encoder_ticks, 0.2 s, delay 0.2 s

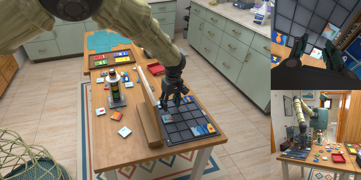R joints 126 42 9 86 -46 -46 -62, 765 -563 61, 0 1 -100, -91 40 1, 55. Torso joints 662. Base. Camera 237 -892 653, 53 57 -63, 70 -71 -6
3485,2531,2149,3022,1524,1527,1347,55,662,0,0,2048

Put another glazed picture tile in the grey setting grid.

3371,2473,2296,2902,1504,1458,1084,55,662,0,0,2048
